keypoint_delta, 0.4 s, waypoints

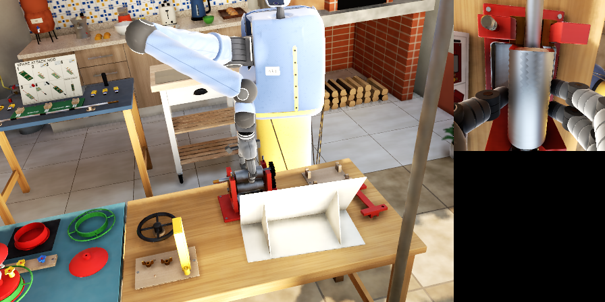R -3 882 1266, -1 99 11, -19 -11 98, 44, tips 0 -34 176, 15 32 178, -15 32 178. Base. Camera 1039, -6 52 85, 99 11 0

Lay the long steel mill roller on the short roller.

R500500500502502489498499512t500493500i500507500m500507500 B500500500
